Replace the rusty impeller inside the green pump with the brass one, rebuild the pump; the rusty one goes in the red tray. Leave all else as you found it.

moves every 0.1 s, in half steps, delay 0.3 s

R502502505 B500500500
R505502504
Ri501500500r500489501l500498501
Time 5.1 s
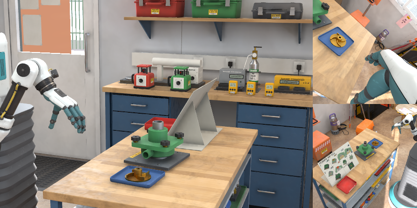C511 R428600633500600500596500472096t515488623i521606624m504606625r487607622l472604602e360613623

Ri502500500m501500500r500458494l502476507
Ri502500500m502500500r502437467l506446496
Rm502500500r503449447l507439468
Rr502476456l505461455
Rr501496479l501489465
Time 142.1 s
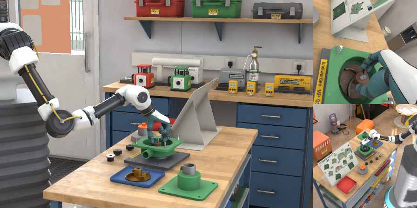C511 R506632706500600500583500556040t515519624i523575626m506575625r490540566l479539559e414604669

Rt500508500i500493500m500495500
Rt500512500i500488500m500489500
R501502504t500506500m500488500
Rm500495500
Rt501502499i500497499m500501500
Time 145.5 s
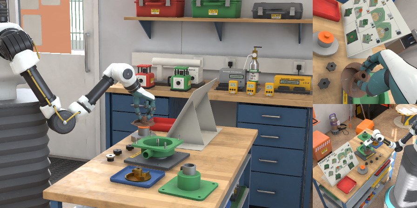C511 R490612729500600500583500556020t515529624i524565626m506564625r490543556l478542551e410608695

Rt503521493i498486495
Rm500493497 B500500501
B504504510
Rt503523493m499492497 B511510525
B518517543
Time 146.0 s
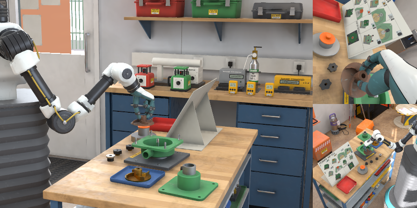C511 R490612730500600500583500556020t515529624i524565626m506564624r490543556l478542551e409609698

R506502515499500502500 B524523557
B527527565
B529528568
Rt504521493 B528525565
B524520555
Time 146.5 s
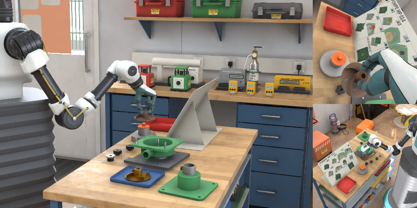C511 R492612759499600500575500566020t515529624i524565626m506564624r490543556l478542551e414608714

B517514540
Rt503520493m500494497 B508507521
hold
hold
Rt502522493m500493498
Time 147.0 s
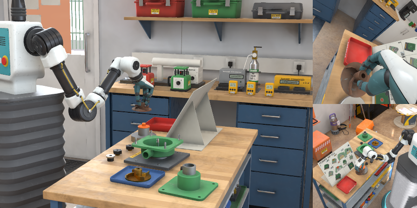C511 R486613804499600499561501580020t515529624i524565626m506563624r490543556l478542551e421609739

Rt503524492i497485495m500492497
R494496511t503525491i497484495
hold
Rt503524492
hold
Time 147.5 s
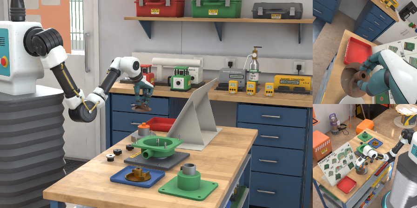C511 R486612802499600500560501580020t515529624i524565626m506563625r490543556l478542551e422609739

Rt503523492i498485495
Rt503522493m500493497
R497496503
R504500514t503520493i497486495
R514506528
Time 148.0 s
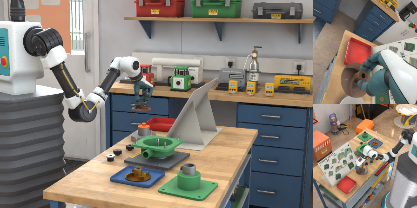C511 R486612802499600500560500580020t515529624i524565626m506563625r490543556l478542551e421609739

R526520547t503520494m500494498
R536530563t503521493m500493497
R541536571t503524492i498485495m500492497
R543536574
R541536573
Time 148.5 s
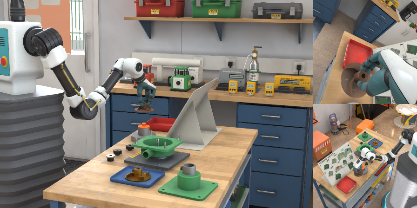C511 R491616809499600500560501580020t515529624i524565626m506563624r490543556l478542551e422608745

R541534573
R539532570
R536528561501500496500
R524520546
R514510528t504522493
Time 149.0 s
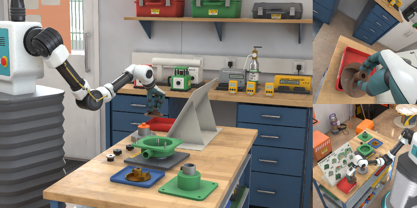C511 R502626828499600499560501580020t514529624i524565626m506563625r490543556l478542551e426600759

R504502512
hold
hold
hold
hold
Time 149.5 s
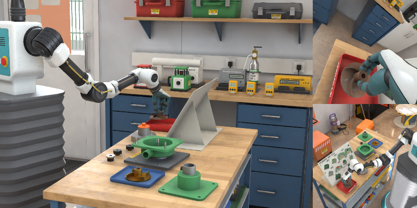C511 R508631837500600500560500580020t515529624i524565626m506563624r490543556l478542551e430592767

hold
R493492496m500493497
R492490493
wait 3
R510502495
R522510493
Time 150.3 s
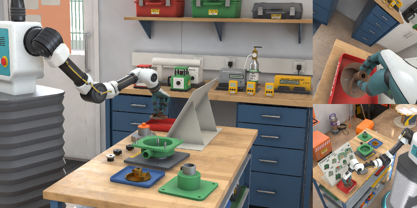C511 R508631837500600500560500580020t515529624i524565626m506563624r490543556l478542551e430593766

R525522489
R515532493
R504536493
R498532495
R494524498
